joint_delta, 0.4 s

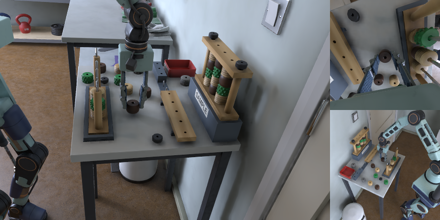R joints 6 49 22 98 -27 39 -82, 539 91 51, 0 0 -100, -92 -39 0, 41. Torso joints 417. Camera 726 -631 541, -9 82 -57, 98 19 11

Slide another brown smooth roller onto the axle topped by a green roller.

R546400543536540566465488
